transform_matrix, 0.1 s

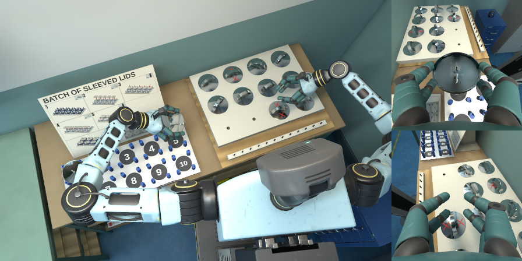R 479 -158 990, -2 77 -64, 100 4 2, 25, tips 19 -20 131, 19 21 131, -19 21 132, -19 -20 131. L 393 258 991, 10 -77 -62, -99 -13 0, 76, tips 19 46 131, 19 -47 131, -19 -47 131, -19 47 131. Base. Camera -45 227 2057, 36 -3 -93, -10 -100 0
right matrix: -0.045 0.999 -0.019 0.479 0.635 0.044 0.771 -0.158 0.771 0.022 -0.636 0.990; gripper: 0.025; thumb: 0.019 -0.020 0.131; index: 0.019 0.021 0.131; middle: -0.019 0.021 0.132; ring: -0.019 -0.020 0.131
left matrix: 0.084 -0.991 0.100 0.393 -0.618 -0.131 -0.775 0.258 0.781 0.003 -0.624 0.991; gripper: 0.076; thumb: 0.019 0.046 0.131; index: 0.019 -0.047 0.131; middle: -0.019 -0.047 0.131; ring: -0.019 0.047 0.131
base: 0.000 0.000 0.000

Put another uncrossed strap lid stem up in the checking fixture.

right matrix: -0.063 0.998 -0.020 0.484 0.798 0.062 0.599 -0.194 0.599 0.022 -0.800 0.978; gripper: 0.024; thumb: 0.019 -0.020 0.130; middle: -0.019 0.021 0.131; ring: -0.019 -0.021 0.130
left matrix: 0.133 -0.988 0.081 0.371 -0.779 -0.155 -0.608 0.338 0.613 0.018 -0.790 0.978; gripper: 0.061; thumb: 0.019 0.037 0.132; index: 0.019 -0.032 0.131; middle: -0.019 -0.032 0.131; ring: -0.019 0.033 0.132
